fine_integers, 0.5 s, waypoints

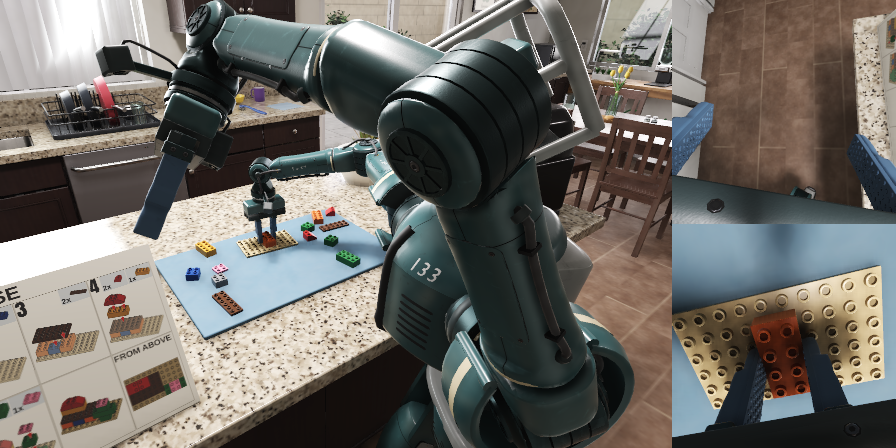R 347 -619 37, 0 0 -100, 93 37 0, 30. L 432 97 450, 39 49 -78, 28 -87 -41, 110. Base. Camera 300 500 646, -13 -88 -46, -99 14 1
34681,-61939,3653,-17552,-25993,-26,3034,43187,9739,45037,-25679,-2522,-6287,11000,0,0,0

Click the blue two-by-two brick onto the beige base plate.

34663,-61929,4078,-17516,-25939,36,4034,43271,9638,45080,-25669,-2516,-6276,11000,-1,-1,-1
